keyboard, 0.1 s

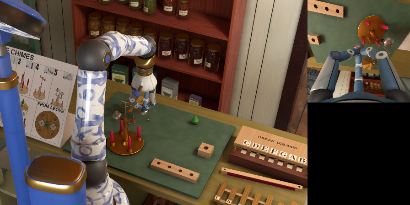R 1 1044 1422, 0 100 1, -71 0 71, 7, tips 0 -11 146, 11 6 146, -10 5 145. Base. Camera 1246, 2 59 81, 100 -4 0

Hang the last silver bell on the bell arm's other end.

> a8 f1 s2 q2 x7
